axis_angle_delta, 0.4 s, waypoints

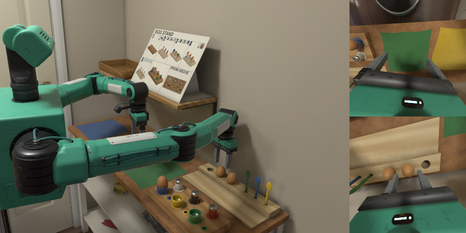R 775 1 95, -1 0 -100, -21 98 1, 54. L 460 200 178, 0 0 -100, 0 100 0, 110. Base. Camera 116 -977 741, 38 86 -35, 92 -39 3

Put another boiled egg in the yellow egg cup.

right position: -0.1 0.0 -4.1
left position: 0.0 0.0 0.0; rotation: 0.66 -0.75 -0.02 0.1
